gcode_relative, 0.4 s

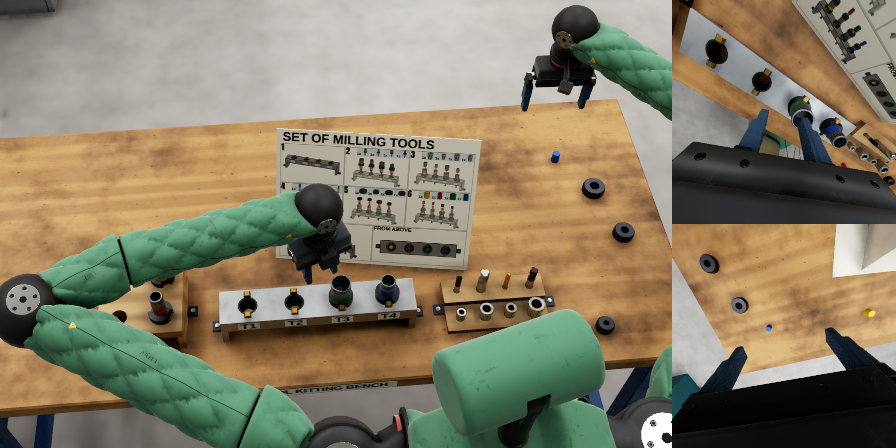R 851 -252 1061, 0 0 -100, 0 100 0, 110. L 503 256 992, 0 0 -100, 39 -92 0, 43. Base. Camera -387 273 2426, 57 -3 -82, -5 -100 0

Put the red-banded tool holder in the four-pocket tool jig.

T1 G91 G1 X-0.4 Y1.7 Z0.7
T2 G91 G1 X-3.1 Y91.9 Z5.6 A0.2 B-0.2 C1.0 S43.2
